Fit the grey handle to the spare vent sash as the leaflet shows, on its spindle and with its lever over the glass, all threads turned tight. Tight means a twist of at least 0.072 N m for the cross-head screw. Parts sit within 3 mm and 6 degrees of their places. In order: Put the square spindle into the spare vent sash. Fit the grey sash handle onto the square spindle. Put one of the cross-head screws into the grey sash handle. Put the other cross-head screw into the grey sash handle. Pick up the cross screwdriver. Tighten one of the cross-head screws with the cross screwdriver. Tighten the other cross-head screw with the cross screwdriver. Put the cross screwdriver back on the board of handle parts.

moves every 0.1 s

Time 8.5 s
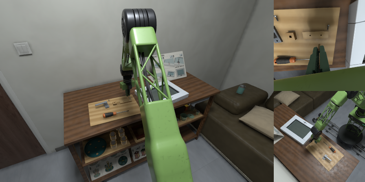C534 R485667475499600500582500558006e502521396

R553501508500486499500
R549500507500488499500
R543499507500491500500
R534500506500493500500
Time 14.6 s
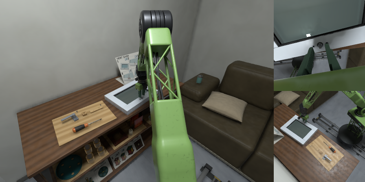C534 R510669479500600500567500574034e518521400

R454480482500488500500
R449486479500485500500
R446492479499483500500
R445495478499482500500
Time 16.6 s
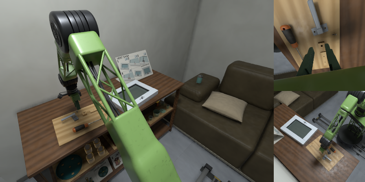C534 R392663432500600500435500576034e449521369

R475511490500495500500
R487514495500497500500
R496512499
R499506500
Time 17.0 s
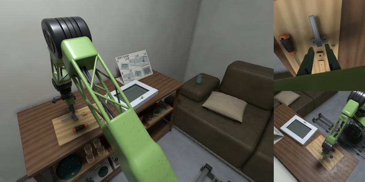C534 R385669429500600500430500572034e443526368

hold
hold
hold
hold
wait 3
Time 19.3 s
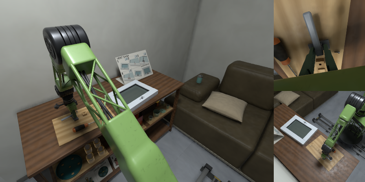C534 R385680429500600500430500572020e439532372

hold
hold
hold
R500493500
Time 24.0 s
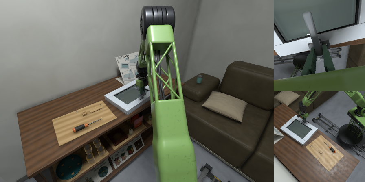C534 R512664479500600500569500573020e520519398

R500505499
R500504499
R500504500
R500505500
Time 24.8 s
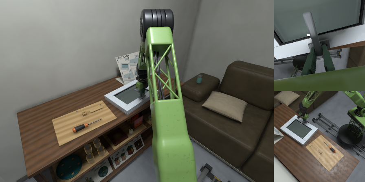C534 R512668479500600500569500573020e520521400

R500504500
R500504500
R500504500
R500504500
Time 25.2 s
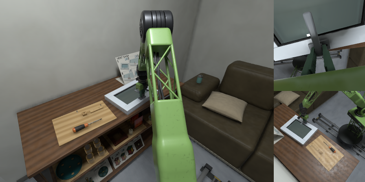C534 R512670479500600500569500573020e520522401

R500503500
hold
hold
R500501500500500500519
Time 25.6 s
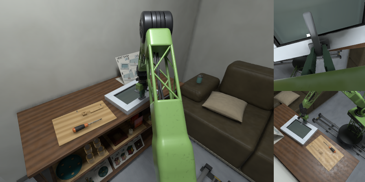C534 R512671479500600500569500573020e520523402

hold
hold
hold
hold
hold
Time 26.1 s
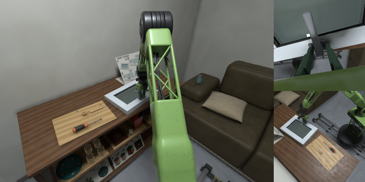C534 R512671479500600500569500573039e520523402

R500494500
R500482500
R491475497
R475475494498501498500
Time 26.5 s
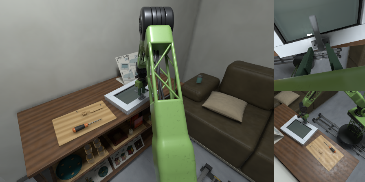C534 R509663479500600500569500572039e519519398

R460482491496502497500
R451489489495502496500
R447493487494502495500
R445497487494502495500
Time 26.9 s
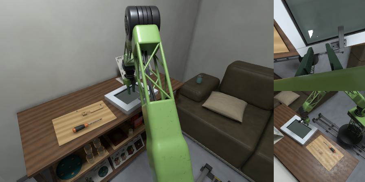C534 R487659473507599491571501570039e506518395

R446498487493503495500
R447498487492503494500
R446499487492503494500
R446499486492503494500
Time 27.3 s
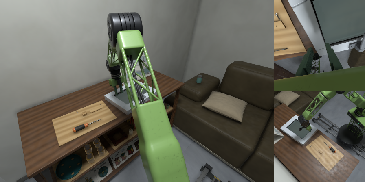C534 R463657467515597480575502566039e489524395

R446500486491503493500
R446500487491504493500
R446500487491504494500
R446500487491504494500
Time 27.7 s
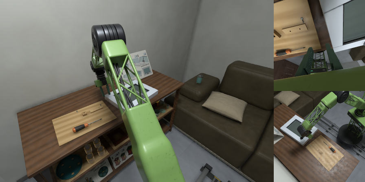C534 R439657461524591466579503562039e471534397

R446502486491503493500
R446502486491503493500
R446503486492504494500
R446505486492504494500
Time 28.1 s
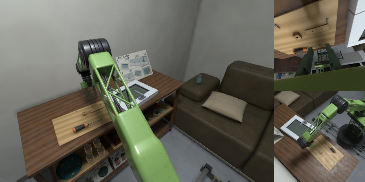C534 R415658455531583454582501557039e454549399

R447506486492503494500
R446510486492503495500
R449513486493503496500
R453516486494502496500
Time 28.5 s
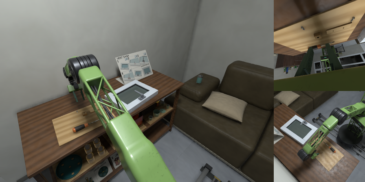C534 R392662449535575444584501554039e437568400

R462521488495502497500
R474525491496502498500
R486524493497501498500
R495521496
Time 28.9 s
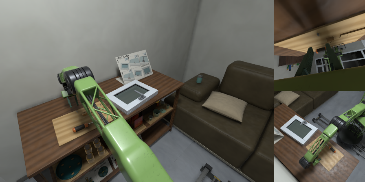C534 R381672445537571440585500552039e428584400

R500514498
hold
hold
hold
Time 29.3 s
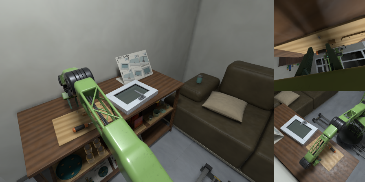C534 R382675444537571440585500552039e427586401

hold
hold
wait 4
R504506498500500500477
R507512496
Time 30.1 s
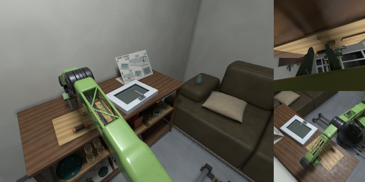C534 R383676444537571440585500552030e427586401

R506515497500499500500
R503516499
R502514499
R501509499
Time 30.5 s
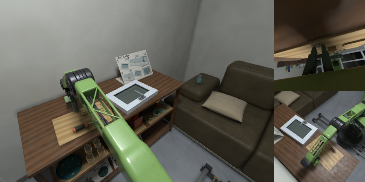C534 R384683443537571440585500553016e427587401

R500504500
hold
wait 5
R500500500500500500485
hold
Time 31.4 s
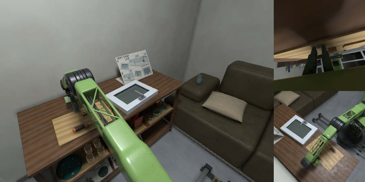C534 R384683443537571440585500553013e427588401

hold
hold
hold
hold
R500495500
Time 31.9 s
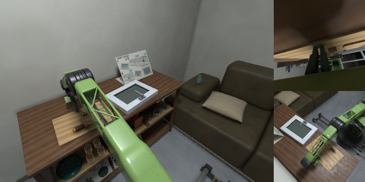C534 R384683443537571440585500553008e427588401

R500484500500499501500
R502472501500496504500
R505462502501493507500
R512457505501490510500
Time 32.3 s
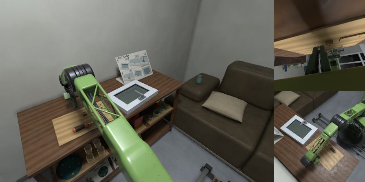C534 R385672444537573443581505558008e430578399

R521456507500487513500
R529460511500484515500
R535466513501483517500
R540473514502482518500
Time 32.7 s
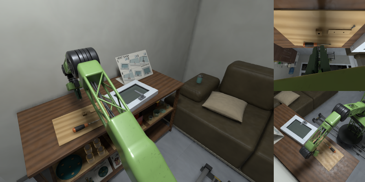C534 R397654448531581451563521575008e442556395

R544480515502481519500
R545485516501480519500
R544489516501480520500
R540493515501481519500
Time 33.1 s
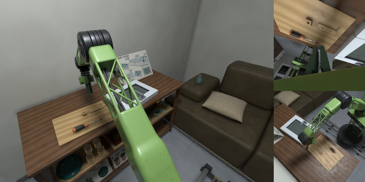C534 R417648455518590460529534589008e460537393

R536495513501483516500
R529498510501486513500
R523498508501490511500
R515499505501493507500
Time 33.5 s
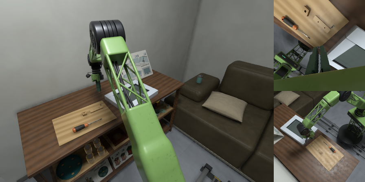C534 R430646460507593464502536593008e472530393

R507500503
hold
hold
hold
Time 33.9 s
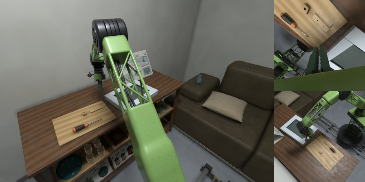C534 R432646460506593465498536593008e473529393

B500500495
B500500481
B500500464
B500500455
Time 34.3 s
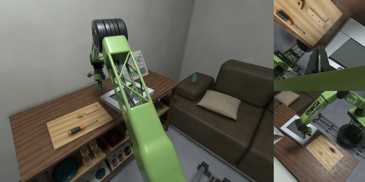C534 R432646460506593465498535594008e474529393

B500500459
B500500473
hold
hold
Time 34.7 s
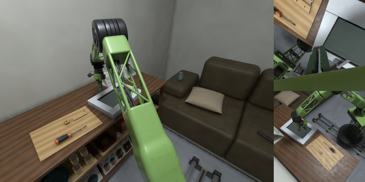C534 R432646460505593464498536593008e473529393

hold
hold
hold
R511500504500495505500
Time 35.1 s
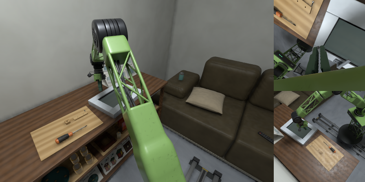C534 R432646460506593465498536593008e473529393

R524500508501489511500
R536500512501484516500
R542502514501481519500
R546503516501480520500
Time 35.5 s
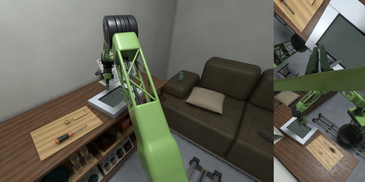C534 R446647465493594465469531590008e486526396

R548504516501480520500
R549508517501480520500
R551513517501480520500
R549518515501481518500
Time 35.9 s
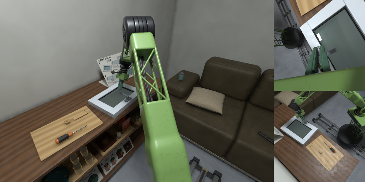C534 R468650473475589462436515575008e504528404

R545525514501483516500
R533531511500487513500
R521534507500490510500
R509530503501494506500
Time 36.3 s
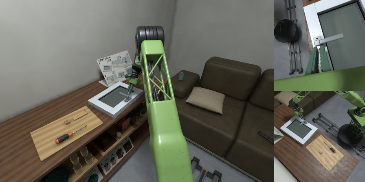C534 R483663477466583456420499560008e516539415

R503523500501497502500
R500514499
R500507500500500500500
hold
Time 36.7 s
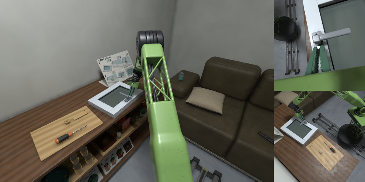C534 R484670477465583456419497558008e516544418

hold
hold
hold
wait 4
R500502500
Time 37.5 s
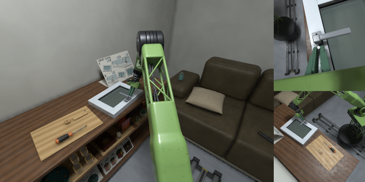C534 R484670478465583456419497558008e517543418

R500504500
R500504500
R500504500
R500504500
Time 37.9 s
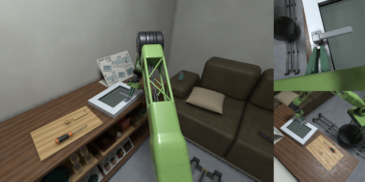C534 R484672477465583456419497558008e516544418

R500504500
hold
R500501500
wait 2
R500500500500500500510
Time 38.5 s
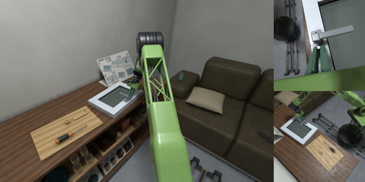C534 R484673477465583456419497558008e516545419

R500500500500500500506
hold
hold
R501498501
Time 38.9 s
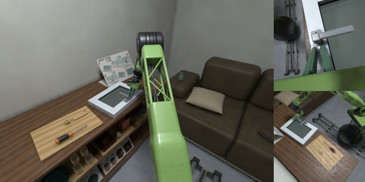C534 R484673477465583456419497558014e516545419

R504488506500501499500
R502479510500503497500
R484475506500508492500
R463476500501512486500
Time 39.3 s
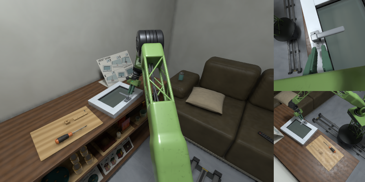C534 R482665480467585458422502563014e514541416

R450482493501516482500
R448491490501519480500
R450496489501520479500
R454497489501520479500
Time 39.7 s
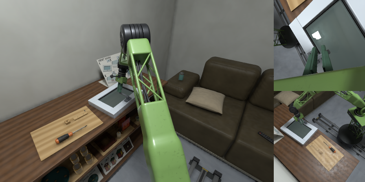C534 R460660476484593466446521581014e496535407

R457498489502520479500
R458499488502520478500
R457499487501520478500
R458501488501520478500
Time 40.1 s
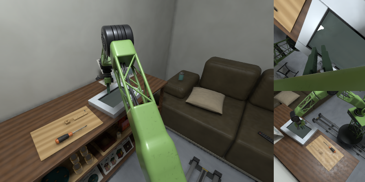C534 R441659471505595470482531593014e477536402

R458501487501521477500
R456502486501522477500
R454502485501522476500
R452504483501523475500
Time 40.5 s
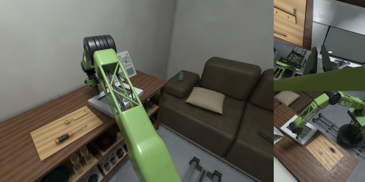C534 R422659465528590466524528593014e457548400

R448507481502523475500
R449511479501522477500
R452516478500520480500
R463522480500516483500
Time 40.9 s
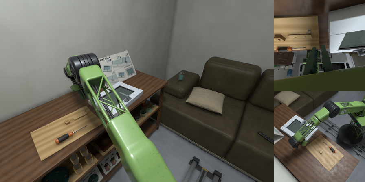C534 R399664456545578456561510579014e436570400

R477527482500512487500
R491526486500508491500
R501521491500505495500
R504515495
